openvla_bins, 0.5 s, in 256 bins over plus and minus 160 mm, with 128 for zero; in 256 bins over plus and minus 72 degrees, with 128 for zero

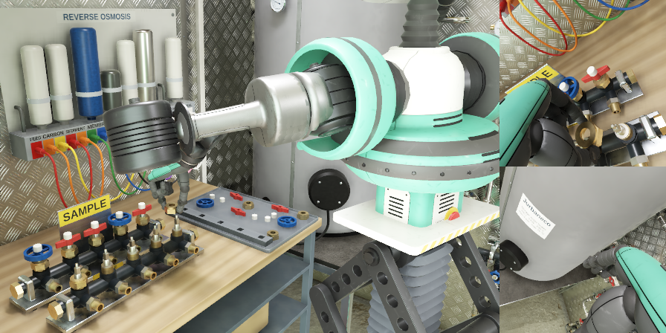R 447 -302 1241, -1 95 31, -13 -31 94, 96, tips 15 -12 123, 21 106 124, 4 106 125, -13 107 122, -28 104 102. L -184 91 1093, -1 95 32, 90 15 -41, 16, tips 15 -24 124, 15 -66 125, 6 -44 63, -10 -42 56, -22 -41 51. Base. Camera 597, 1 -95 -32

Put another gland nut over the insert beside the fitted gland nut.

128 128 128 128 128 128 255 128 128 128 128 128 128 128 128 128 128 128 128 128 128 128 61 154 50 128 126 127 1 128 128 128 128 128 128 128 128 128 128 128 128 128 128 128 128 128 128
